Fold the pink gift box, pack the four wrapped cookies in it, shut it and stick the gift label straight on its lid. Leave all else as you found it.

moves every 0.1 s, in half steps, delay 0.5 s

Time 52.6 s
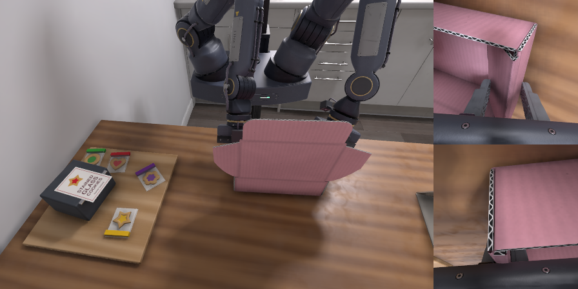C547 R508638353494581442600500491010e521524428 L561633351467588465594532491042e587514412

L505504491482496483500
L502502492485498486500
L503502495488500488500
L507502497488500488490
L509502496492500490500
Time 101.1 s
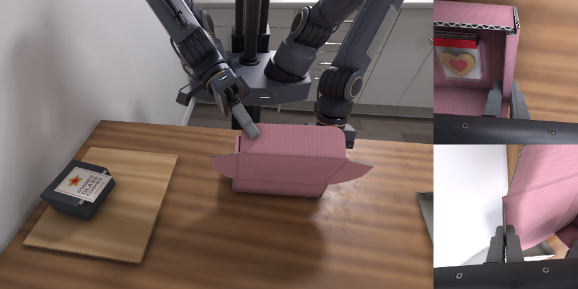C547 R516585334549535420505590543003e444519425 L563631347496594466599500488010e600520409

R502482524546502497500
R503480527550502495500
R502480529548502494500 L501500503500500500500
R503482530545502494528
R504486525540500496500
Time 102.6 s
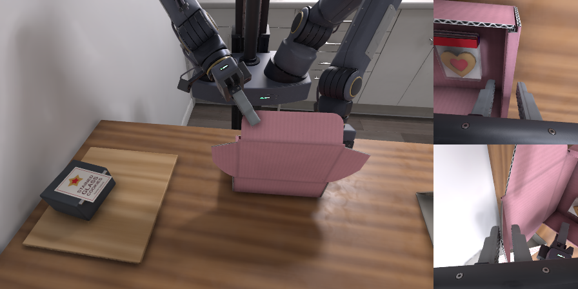C547 R517583342549553431508576564030e449510436 L563631347496594466599500488030e598519410

hold
R501498503
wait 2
R489486519 L502460515
R477474535 L508422530495502501515
R472470539502500501500 L518412536479506504500
R477478531504500500515 L527432532465512505500
R484488516 L524458521467512504500
R489494507504502500500 L515476514476508505500e490476545
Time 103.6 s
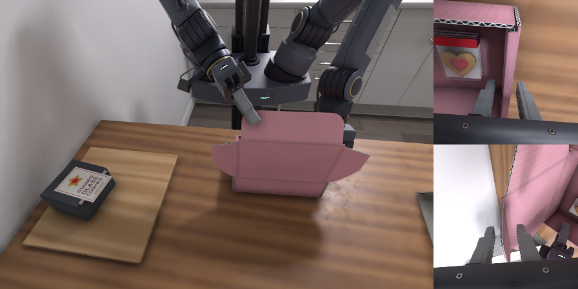C547 R516582342549553431508576564031e449509438 L563629347496594466599500488030e599518411

R493496503506502501500 L510486506484506504500e486484527
R495496504506500501500 L512486507485506502500e493488524
R491496507504500500500 L513486510485506502500
R490496506505502499500 L512488512485506502500
R492496505507502500500 L510490511486506503500
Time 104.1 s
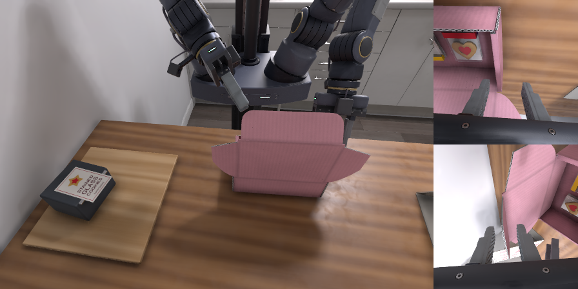C547 R511577349549555432508575566031e446507447 L569614354490584447598500480045e602507431

R493498503509502501500 L512484507486508503500
R491498504511502502500 L514478504487512502500
R487498502513502501500 L515476502490516501500
R486500501515502502500 L516478505492518502500
R486500501517504503500 L517476503492518502500
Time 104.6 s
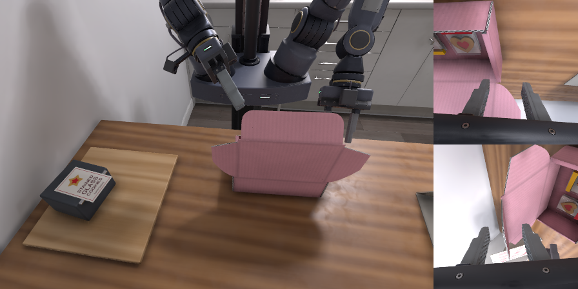C547 R509576350548559435508571570046e447506449 L571611356484576437597499475045e605506437

R483502501521506503500 L523466497500530500500
R478502498527506505500 L528454489509544496500
R473504495532508505500 L526448483516552493500
R472502497534510506500 L521452480517552487500
R473504498533510508500 L513458478518554478500e515516463
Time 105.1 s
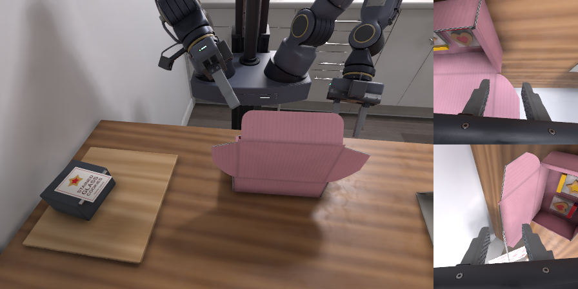C547 R506577349546566441509563577046e449505449 L575606357475571434593499464045e612507443

R474504496534510509500 L506460474517556471500
R476508493534510509500e527510455 L500466469516554465500
R476508490533508510500 L493468465514556462500
R481512489531506511500 L490470466514560462500
R486514485528502512500 L488472465514560464500
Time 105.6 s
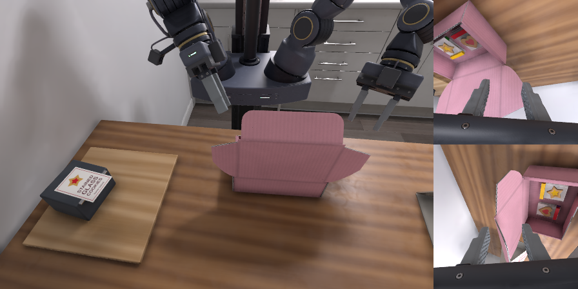C547 R500577349538583459513539591046e453505444 L581594352457580458568498427045e616509444

R493518480528498512500 L484476460517558471500
R495522474528496512500 L480482456519554476500
R496526472530496513500 L473500444519544483500
R496526472530494513500 L466514436517530491500
R500518481520496510500 L471518450511518497500
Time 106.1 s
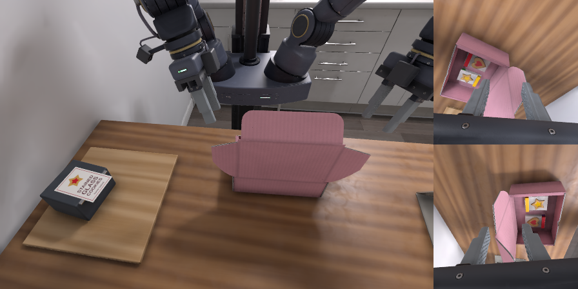C547 R495580345528594482516514598046e459509431 L580586343472595488522494403045e616516425

hold
hold
R499496506 L499496506
hold
hold
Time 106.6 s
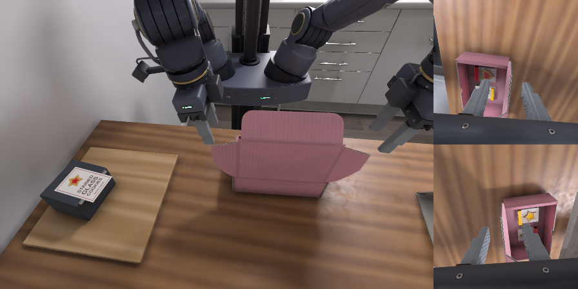C547 R494587338519598507512491599046e468522412 L573587328484598511488509401045e603532399

hold
R497500501 L499498502
hold
L497500501
hold
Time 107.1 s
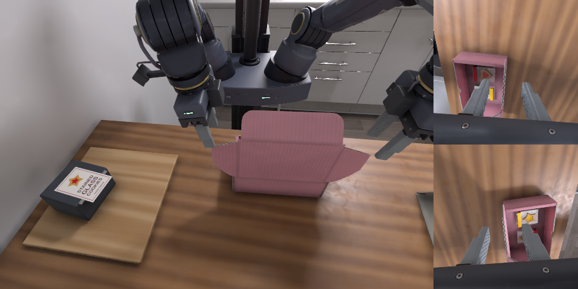C547 R494586338518598506512491599046e468522412 L573587328484598511487509401045e603532398

hold
R505522503497498501500 L498520508498498499500
R511546504496498500500 L494544515496498500500
R513560505496498500500 L493556516496496500500
R510554506495498501460 L491552515496496500460
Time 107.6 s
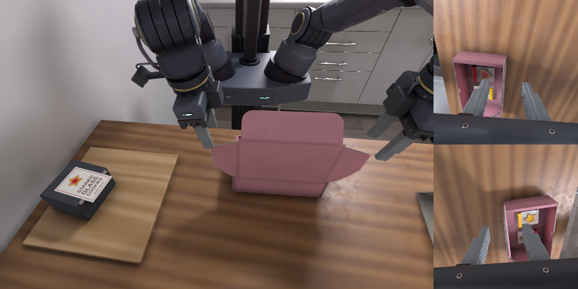C547 R494587338518598506512491599046e468522411 L573587328484598510487508401045e602532398

R506534506496498500460 L494534510497498501460
R502510504498500499460 L499512506499500502460
L499498502499500502465
R501500503500500500463
hold
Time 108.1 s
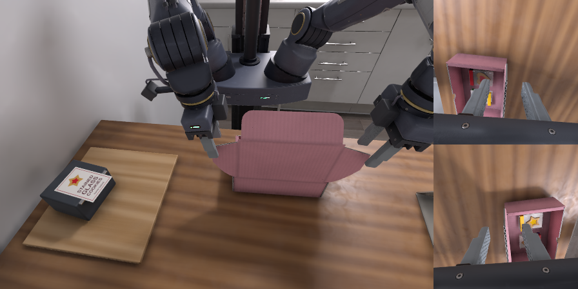C547 R496597339518598504511494599046e468522411 L571597330484598507490506401045e606531400

R499498502
hold
R500498504500504500500 L500498504500496500500
R503498511499522502500 L497498512499478497500
R505498519499542502500 L498498520499458497500
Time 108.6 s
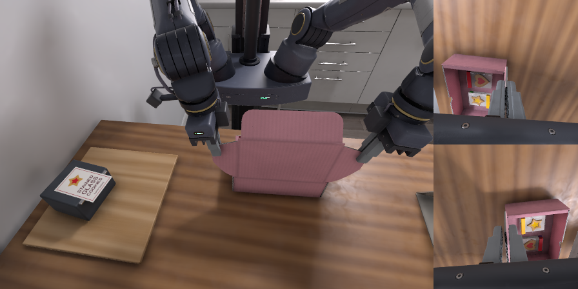C547 R496599339518598503510495599003e468522411 L571599331483598507490505401002e606531401

R507496523498554503500 L496496526499446497500
R509496524501558503500 L495498527500442496500
R512498523501558503500 L492498525500442496500
R514498520501558503500 L488498523502442497500
R517498519501558503500 L487498522501442498500
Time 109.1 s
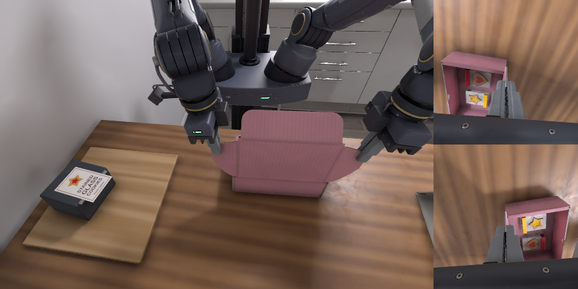C547 R497599340518598501520495598002e468521412 L571599332483598505500505400002e607530402

R517498519501558503500 L487498522499442497500
R518498517499558502500 L483498520499444497500
R520498514499558502500 L482498519501444498500
R521498512501558503500e545492515 L480498518501442498500
R522498511501558503500 L479498516501442498500
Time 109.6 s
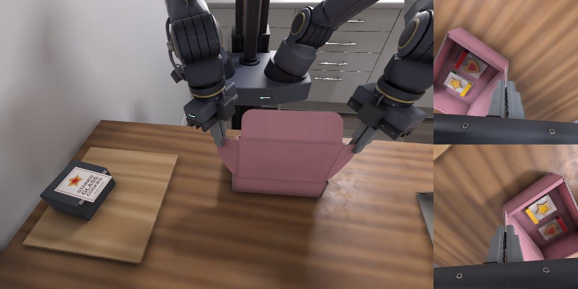C547 R499599345514599493565496576002e471514420 L570599337485599496548504412002e607522410

R523498509499558502500 L477498515501442498500
R522498506499556502500 L477498512501444498500
R523498504499556502500 L478498510498444499500e479494499
R523500504496554502500 L478500510496446500500
R518508517481540500500 L486508520482460503500
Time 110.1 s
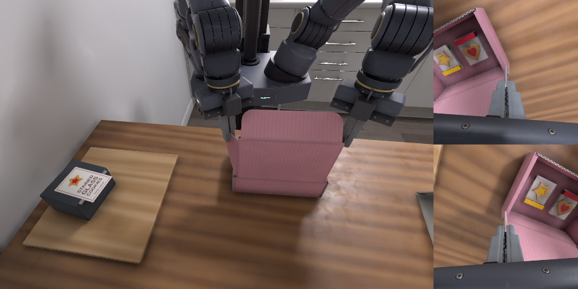C547 R504598348506599487595498530002e482510426 L565598342492599489587502451002e601515416

R511516532464520502500 L495516532466480506500
R507526544453508505500 L502524543452492506500
R505530543450502505500 L505528543450498505500
R502526532460500504500 L502526532459500506500
R501518522475500504500 L499518521475500504500
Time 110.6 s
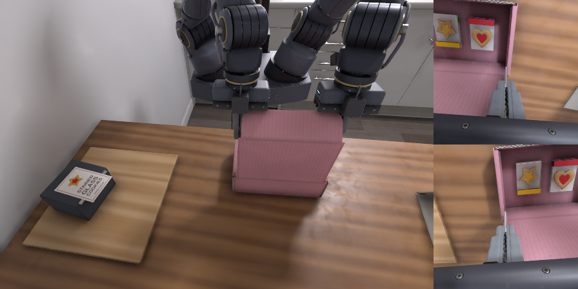C547 R509599349498599484599500487002e491510428 L561599344499599484600500493002e596513417

R499516513480502502500 L499514513480498502500
R499514513483500501500 L499512513483500501500
R500514516483500501500 L501512514483500501500e474492508
R501514514483500501500 L500514516485500502500e476494502
R501516514482500503500 L501518517483498501500e489500491
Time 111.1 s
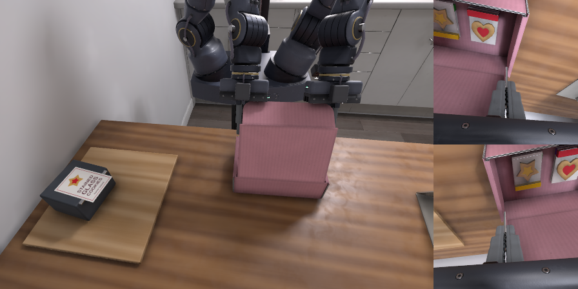C547 R511605358493585448598497482002e502505447 L561605353496585447600503498002e596504434

R501518514480500502500 L501520517483498501500e505508480
R501520514477502503500 L501520514480500502500
R501520514478502501500 L500520512480500502500
R500518512479500504500 L498518511481500505500
R499512509485500502500e550542518 L497512510488500505500e514518469
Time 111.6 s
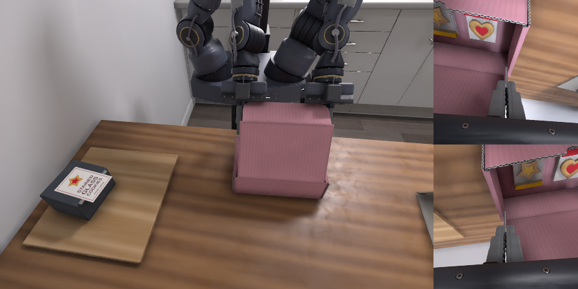C547 R511608361492577436598495483002e513507453 L561608355495576435600504497002e591503436

Re521520508
L496500502500502500500
L496498502
hold
L496498502502500501511
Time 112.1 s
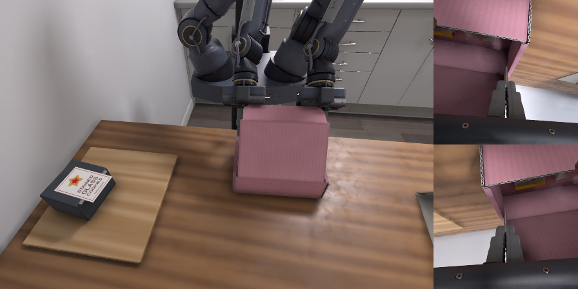C547 R512613363490563423598495484002e533520462 L562612358493562422600506497002e594506428

hold
hold
hold
L499498502
L502490513
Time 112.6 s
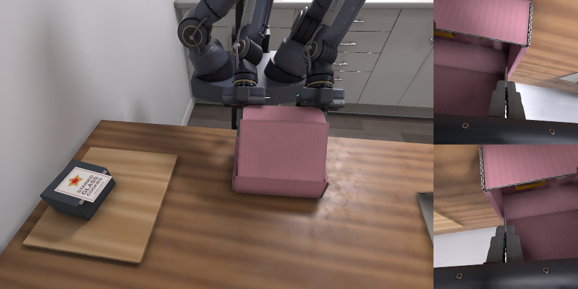C547 R512613364490562422598494483002e536522463 L562613358493562422600506496002e595508426

L503476530
L503468541
L505466543
L532476528500490500500
L570488507501474498487
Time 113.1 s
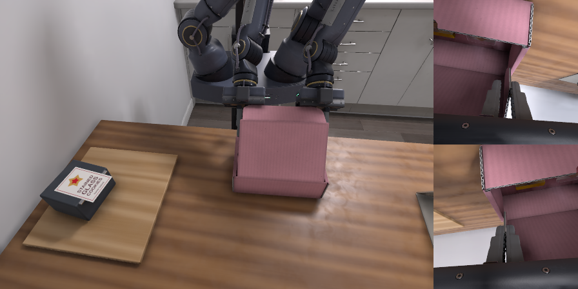C547 R512613364490562422598494483002e536522463 L562613359493562422600507496013e595508426

L583496486510474492500
L567496473521490484500
L538496471526506483500
L515498474525516485500e485494505
L504498477523518488500e483494497
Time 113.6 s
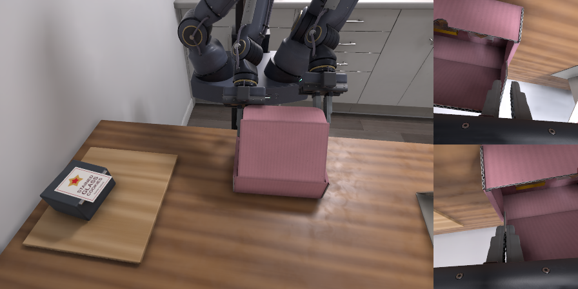C547 R512613364490562422598495483002e536522463 L569606366499562422600506504013e600503440

L502496478522520487500
L503496479522520487500
L504496477523522488500
L504496477524524491500
L503498476526526492500
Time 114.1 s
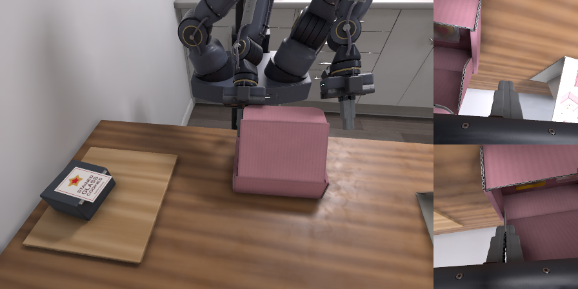C547 R512613364490562422598495483002e536522463 L579606359505576435600493500000e599502443

L501498475527530490500
L497500466529540490500
L492502455530552492500
L484508449525560494500e526544425
L477512449516564496500e525548426
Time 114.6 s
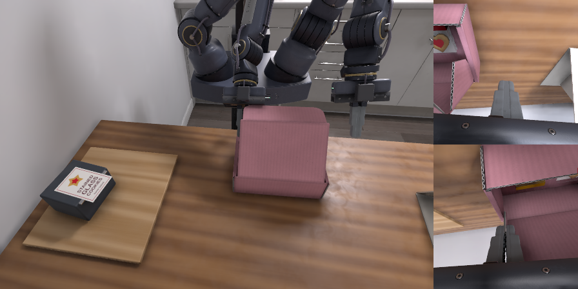C547 R512613364490562422598495483002e536522463 L580605352502587451597486479000e600504438

L468516453507568500500e521550433
L458518454501570503500
L454518456494572506500
L450518459491572507500
L449516465488574509500
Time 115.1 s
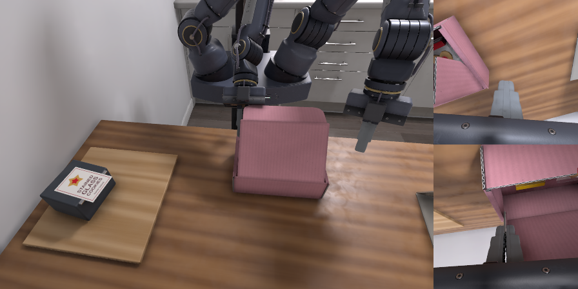C547 R512613364490562422598495483002e536522463 L578607341491596474576490436000e605513421

L444514469485572510500
L441510479483562509500
L433506488486548508500
L423504501491528504500
L414504507495512501500
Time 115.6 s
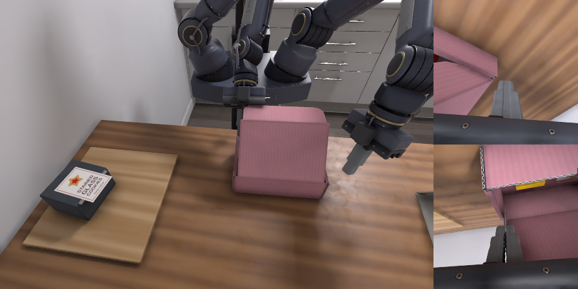C547 R512613364490562422598495483002e536522463 L566612329472594482525489404000e610526407

L403506515
L410512519
L437526523
L474536524
L492534525
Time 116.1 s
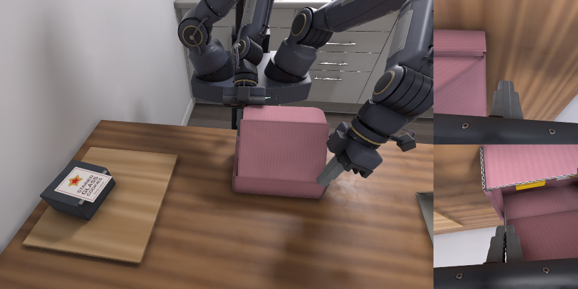C547 R512613364490562422598495483002e536522463 L551614326462591486490480402000e610534400

L498522522
L501510514
hold
hold
L499502502499500502500
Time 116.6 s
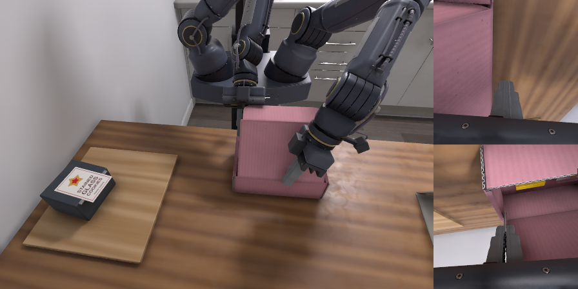C547 R512613364490562422598495483002e536522463 L536620331461591485490480403000e601534397

hold
hold
R497498501500500500511
hold
hold
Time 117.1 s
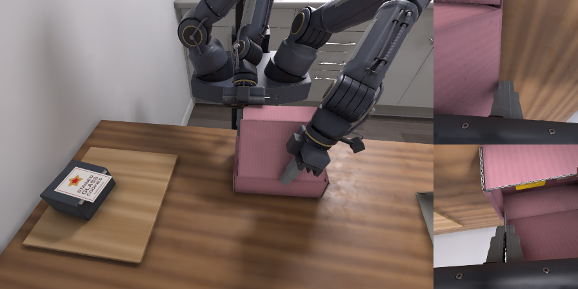C547 R512613364491561422599494484002e536522463 L536622333462591486489480403000e601534397

hold
hold
hold
hold
Re494494494
Re487488490
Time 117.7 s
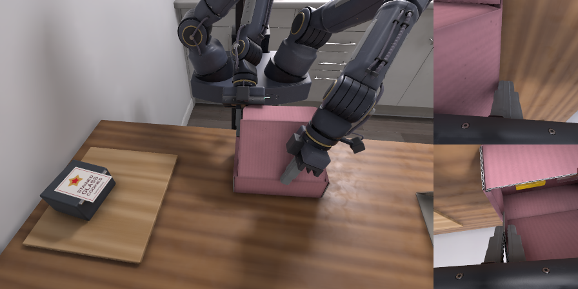C547 R512613364491561422599495484013e536522463 L536622333462591486489481402000e602534397

Re482484487
Re480484486
Re479484485
Re477484484
Re477484484
Re475482483
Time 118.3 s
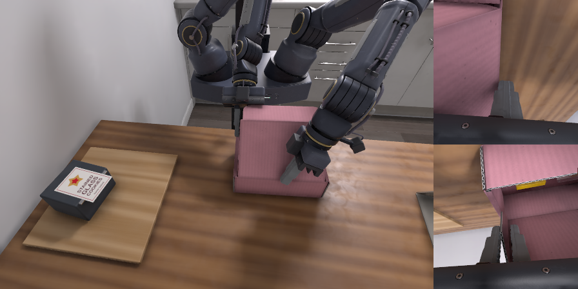C547 R512613364491561422599494484013e534520461 L536622333461591486489481403000e602534397

Re472482481
Re468482479
Re465480477
Re460480474
Re453480470
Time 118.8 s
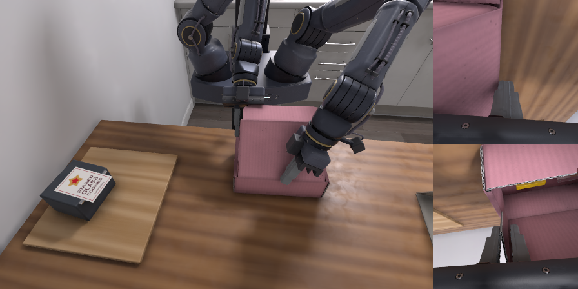C547 R512613364491561422599494484013e528516458 L536622333461591486489481403000e602534397

Re449480465
Re444482462
Re439484457
Re435488457
Re434492454
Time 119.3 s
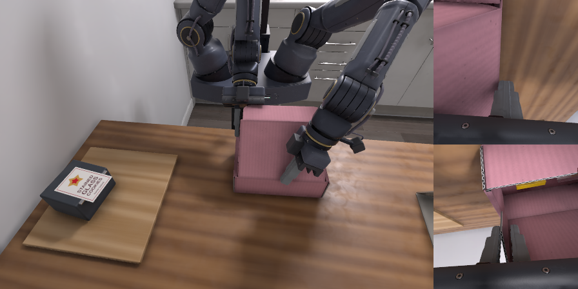C547 R512613364491561422599494484013e518511452 L536622333461591486489481402000e602534397

Re434496454
Re436500455
R500496507e442502465
R503484523e458492496
R505472538501502498500e474482529
